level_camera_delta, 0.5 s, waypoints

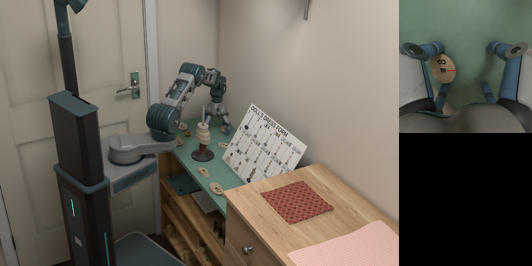R 92 1283 2253, 0 100 0, -75 0 66, 119, tips 0 -69 157, 70 0 157, 0 69 157, -69 0 157. Base. Camera 1300, 0 50 86, 100 0 0

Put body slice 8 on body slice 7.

R500500500500500500473t500506500i479500500m500480500r505500500 B500500500
